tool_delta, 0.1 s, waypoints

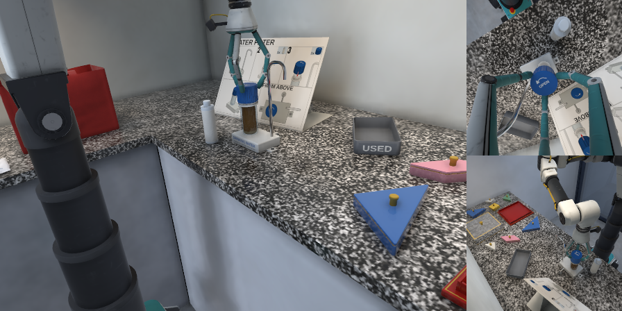R 18 206 924, 0 100 0, 35 0 94, 55, tips 0 -34 198, 27 19 200, -29 19 200. Base. Camera 377, -4 41 91, 100 10 0

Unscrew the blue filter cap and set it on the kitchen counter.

R500499500500500549506t500496500i504501500m497501500 B500500500
